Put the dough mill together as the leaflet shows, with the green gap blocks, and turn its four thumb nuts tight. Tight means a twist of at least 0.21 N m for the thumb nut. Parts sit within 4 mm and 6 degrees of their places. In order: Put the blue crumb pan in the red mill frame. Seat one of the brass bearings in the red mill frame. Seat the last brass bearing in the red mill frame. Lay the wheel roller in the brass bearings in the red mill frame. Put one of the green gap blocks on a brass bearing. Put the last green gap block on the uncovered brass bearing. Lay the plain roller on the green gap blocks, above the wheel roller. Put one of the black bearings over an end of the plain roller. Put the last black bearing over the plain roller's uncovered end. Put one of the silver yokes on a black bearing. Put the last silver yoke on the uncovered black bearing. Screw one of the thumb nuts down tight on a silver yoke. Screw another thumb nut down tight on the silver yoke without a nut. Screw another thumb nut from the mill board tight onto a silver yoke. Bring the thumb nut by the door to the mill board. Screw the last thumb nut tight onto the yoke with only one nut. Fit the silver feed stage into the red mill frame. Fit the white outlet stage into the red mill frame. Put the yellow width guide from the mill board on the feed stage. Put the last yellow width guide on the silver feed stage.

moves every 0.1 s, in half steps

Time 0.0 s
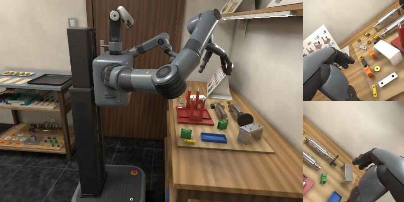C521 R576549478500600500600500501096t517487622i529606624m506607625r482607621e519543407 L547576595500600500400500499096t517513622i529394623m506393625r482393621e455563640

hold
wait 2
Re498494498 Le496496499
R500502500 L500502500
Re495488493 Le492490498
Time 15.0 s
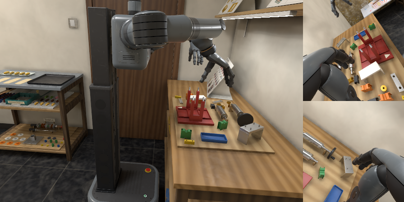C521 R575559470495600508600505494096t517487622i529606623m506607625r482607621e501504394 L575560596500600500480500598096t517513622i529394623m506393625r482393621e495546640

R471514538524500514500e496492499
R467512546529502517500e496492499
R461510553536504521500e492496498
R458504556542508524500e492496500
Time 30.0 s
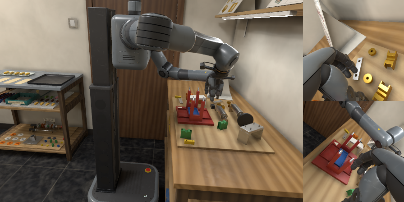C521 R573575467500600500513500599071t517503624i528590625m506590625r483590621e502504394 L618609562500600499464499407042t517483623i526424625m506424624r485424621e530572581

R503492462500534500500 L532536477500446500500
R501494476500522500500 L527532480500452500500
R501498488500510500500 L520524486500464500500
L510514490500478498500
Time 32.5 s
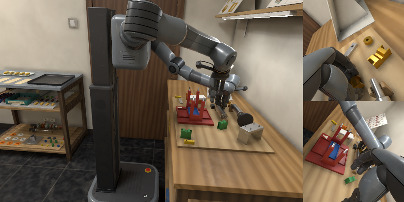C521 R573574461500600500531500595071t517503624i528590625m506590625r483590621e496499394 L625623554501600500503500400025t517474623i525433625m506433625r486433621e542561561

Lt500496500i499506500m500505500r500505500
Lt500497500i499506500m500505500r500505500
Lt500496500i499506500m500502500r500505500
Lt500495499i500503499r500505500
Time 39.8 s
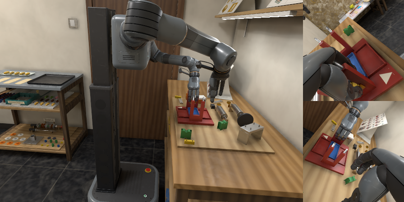C521 R573574461500600500531500595071t517503624i528590625m506590625r483590621e496499394 L567609542503600499510500599019t517472624i525436625m506436625r486437621e509556630

L500496500t500501500i500499500m500499500r500499500
L500492500t500502500i500498500m500498500r500498500
L500482500t500502500i500498500m500497500r500497500
L500470500t500504500i500495500m500495500r499494500
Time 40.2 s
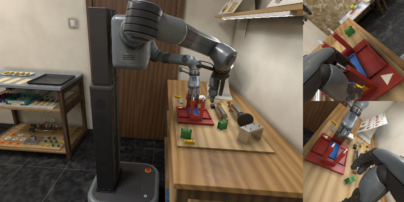C521 R573574461500600500531500595071t517503624i528590625m506590625r483590621e496499394 L567606542503600499510500599023t517474624i525434625m506434625r486434621e509556630

L500446500i500495500m500495500r499494500
L500426500
L498416500
L498412500
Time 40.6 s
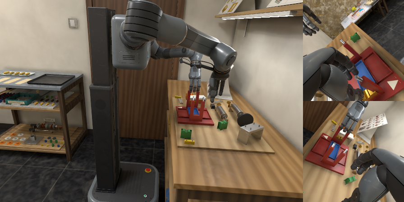C521 R573574461500600500531500595071t517503624i528590625m506590625r483590621e496499394 L567590542503600499510500600030t517477624i526430625m506430625r485429621e512551633

L498410500
L498410498e526478502
L500414498e527482498
L500420500
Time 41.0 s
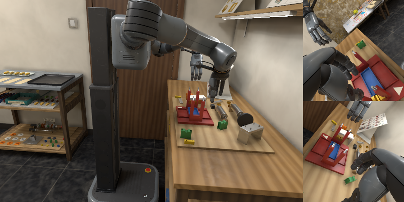C521 R573574461500600500531500595071t517503624i528590625m506590625r483590621e496499394 L567571542503600499510500600031t517477624i526430625m506430625r485429621e517546634

L500438500
L498458500
L500480500
hold
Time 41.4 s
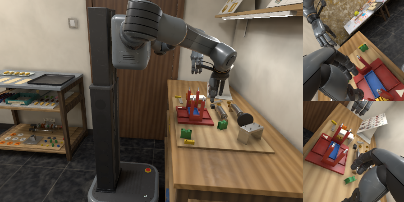C521 R573574461500600500531500595071t517503624i528590625m506590625r483590621e496499394 L567564542503600499510500600031t517477624i526430625m506430625r485429621e520544634

L500500500
hold
L500500500
R500510500e502504500 L500510500e502512498
R500526500e502522500 L500526500e502528498
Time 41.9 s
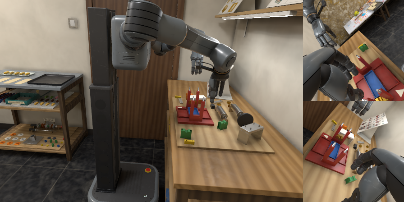C521 R573576461500600500531500595071t517503624i528590625m506590625r483590621e496499394 L567565542503600500510500600031t517477624i526430625m506430625r485429621e520544634

R500540502e500540500 L500542500e500542498
R500550502e500548500 L500550500e498544500
R500552500e502548500 L500552500e498546500
R500548498e500546500 L500546500e500544500
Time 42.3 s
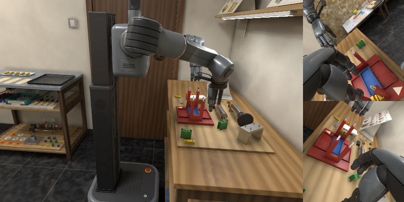C521 R573586461500600500531500595071t517503624i528590625m506590625r483590621e497508394 L567576542503600499510500600031t517477624i526430625m506430625r485429621e520554634

R500536500e498540500 L500534500e504542499
R500518500e498524500 L500518500e504526499
hold
hold
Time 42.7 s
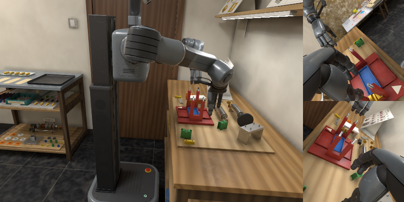C521 R573589461500600500531500595071t517503624i528590625m506590625r483590621e496514394 L567579542503600499510500600031t517477624i526430625m506430625r485429621e520560634

hold
hold
L502488500t500499500i500501500m500501500r500501500
L508476502t500505500i500495500m500495500r500496500
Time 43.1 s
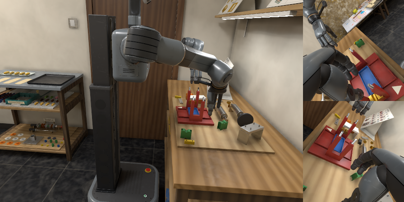C521 R573590461500600500531500595071t517503624i528590625m506590625r483590621e496514394 L567578542503600499510500600030t517477624i526430625m506430625r485429621e520559634

L523484507500498500500t500506500i501494500m500494500r499494500
L542502512500494500500
L568522518500492502500
L587534522500490502500
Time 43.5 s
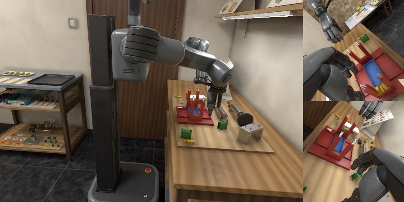C521 R573590461500600500531500595071t517503624i528590625m506590625r483590621e496514394 L578579545502600500506500600042t517482624i526424625m506424625r485423621e524559632

L599540527500488500500
L602544528500486500500
L604544528500486500500
L606544528500488498500
